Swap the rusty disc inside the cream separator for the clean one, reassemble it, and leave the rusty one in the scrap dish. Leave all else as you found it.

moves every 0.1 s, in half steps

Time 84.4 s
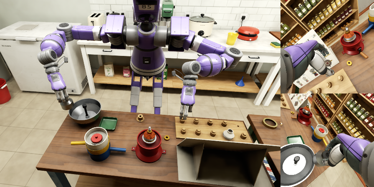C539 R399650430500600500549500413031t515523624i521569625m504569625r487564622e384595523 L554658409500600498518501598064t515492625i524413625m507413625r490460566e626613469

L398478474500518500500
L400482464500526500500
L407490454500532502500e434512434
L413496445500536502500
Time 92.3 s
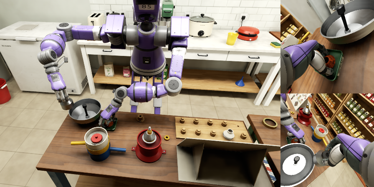C539 R399650430500600500549500413031t515523624i521569625m504569625r487564622e384595523 L450704433499600499579501562055t515489625i524420625m507419625r490459562e545646446

Lt500502500i500498500
Lt500502500i500497500m500498500
Rt501515497i500490498m500494498 Lt500503500i500497500m500497500
Li500496500m500496500r500500502
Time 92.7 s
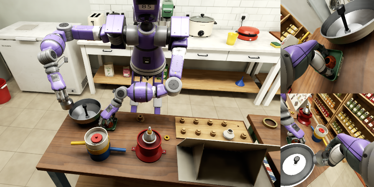C539 R399650430500600500549500413031t515523624i521569625m504569625r487564622e384595523 L451704433499600499579501562058t514491625i524417626m507418625r490459562e545646446

Lr500501503
Lm500498500
Li500499500
L500496500r500500501
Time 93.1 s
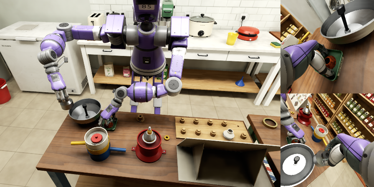C539 R399650430500600500549500413031t515523624i522569625m504569625r487564622e384595523 L451704433499600499579501562064t514493625i524414626m507414625r490460565e545646446

L500476500e501486488
L500452500e503476482
L500428500e503468478
L500406500e500460474
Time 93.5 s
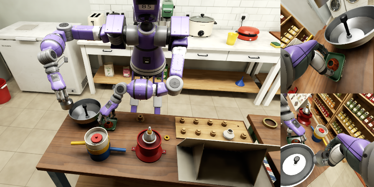C539 R399650430500600500549500413031t515523624i522569625m504569625r487564622e384595523 L451696433499600499579501562064t514493625i524414626m507414625r490460566e546641442

L500398500e498456474
L502396500e494454474
L508398498e498454474
L518400495502498500500e507454476
